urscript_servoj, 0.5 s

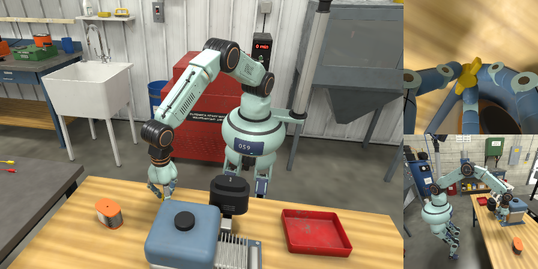R joints 21 48 71 3 56 -120, 559 -218 115, -3 1 -100, -13 99 2, 14, tips 0 -19 146, 11 7 146, -12 7 146. Torso joints 287. Base. Camera 1132 89 740, -82 -26 -51, -30 95 1
servoj([0.3634, 0.8411, 1.2422, 0.0533, 0.9798, -2.0894])
rq_move(229)
set_thumb([0.000, -0.019, 0.146])
set_index([0.011, 0.007, 0.146])
set_middle([-0.012, 0.007, 0.146])
set_torso([0.287])
set_base([0.000, 0.000, 0.0000])

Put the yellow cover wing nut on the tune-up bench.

servoj([0.4313, 1.0556, 1.0745, 0.0668, 0.9119, -2.1525])
rq_move(255)
set_thumb([0.000, -0.004, 0.139])
set_index([-0.006, -0.005, 0.135])
set_middle([0.004, -0.003, 0.136])
